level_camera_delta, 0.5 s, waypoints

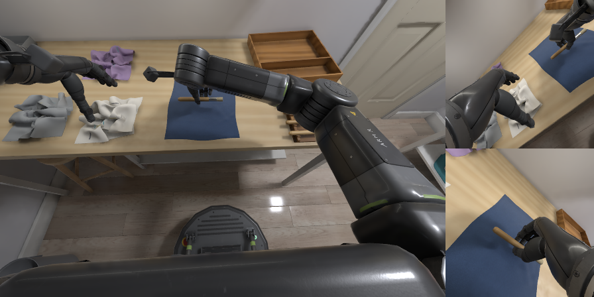R -82 418 405, 1 100 0, -6 0 100, 11, tips 15 34 125, 21 60 126, 3 59 125, -12 58 122, -28 56 109. L -305 302 288, 0 100 0, -12 0 -99, 96, tips 15 12 123, 21 -106 124, 4 -106 125, -13 -107 122, -28 -104 102. Base. Head -3 54. Camera 475, 1 90 44, 100 -1 0

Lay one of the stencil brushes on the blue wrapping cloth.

R497536501500500501489t499511497i499493498m500497499r500498499l500501500 L500500500 B500500500
